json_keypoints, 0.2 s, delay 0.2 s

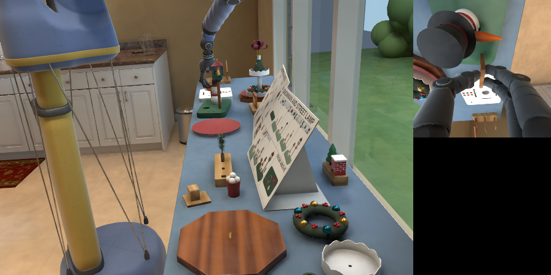R 753 141 124, 17 28 -94, -78 63 4, 4, tips 0 -14 176, 15 13 178, -15 12 178. Base. Camera -253 -1685 570, 43 83 -35, 87 -48 -8
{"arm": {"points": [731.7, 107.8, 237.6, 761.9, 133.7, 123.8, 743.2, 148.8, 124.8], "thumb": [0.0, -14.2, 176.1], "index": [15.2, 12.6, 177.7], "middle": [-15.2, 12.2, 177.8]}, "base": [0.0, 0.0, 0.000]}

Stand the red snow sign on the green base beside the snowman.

{"arm": {"points": [731.0, 107.7, 225.2, 759.6, 134.8, 111.4, 743.8, 147.5, 112.2], "thumb": [0.0, -9.1, 174.0], "index": [15.2, 7.9, 176.0], "middle": [-15.2, 8.2, 176.2]}}
